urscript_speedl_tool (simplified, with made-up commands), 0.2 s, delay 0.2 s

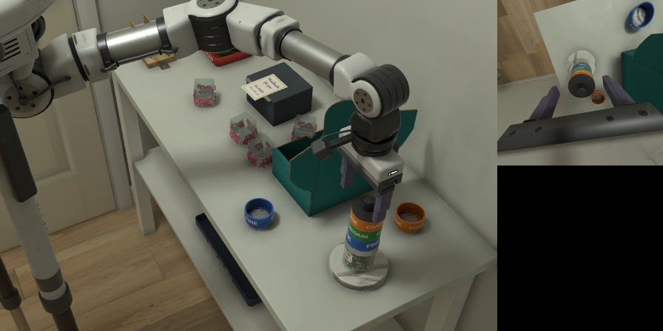R 187 825 772, 0 100 0, -48 0 88, 80. Base. Camera 1827, 0 70 72, 100 1 0

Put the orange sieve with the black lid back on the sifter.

speedl(in_tool([0.164, 0.002, -0.090, 0.00, 0.00, 0.00]), a=5)
rq_move(70)
set_base([0.000, 0.000, 0.00])
